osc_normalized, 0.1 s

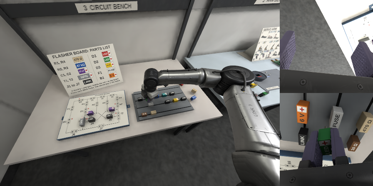R 511 -224 73, 0 0 -100, -99 -14 0, 17. L 526 452 264, 0 0 -100, 64 -77 0, 94. Base. Head -25 52. Camera 228 -32 559, 56 -26 -79, -42 -91 0

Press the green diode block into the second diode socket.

[0.075, 0.172, 0.000, -0.002, 0.003, 0.311, 1.00, 0.000, 0.000, 0.000, 0.000, 0.000, 0.000, -1.00, 0.000, 0.000, 0.000, 0.000, 0.000]
